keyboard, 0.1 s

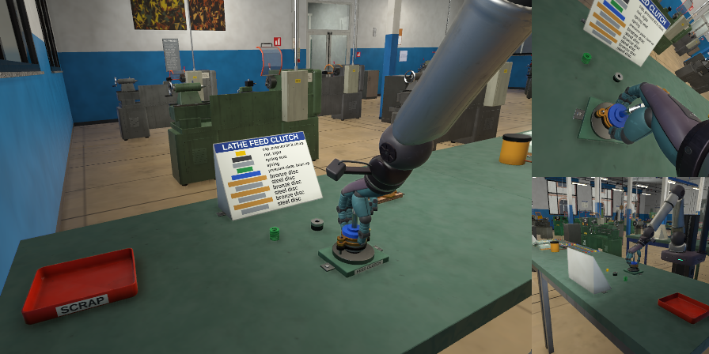R 170 330 608, 0 100 1, -22 -1 98, 45, tips 15 16 124, 24 76 125, 6 76 125, -10 41 58, -21 41 52. Base. Camera 395, -1 32 95, 100 3 0

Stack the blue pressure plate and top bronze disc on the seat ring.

> r4 x15 ring -1 1 -1
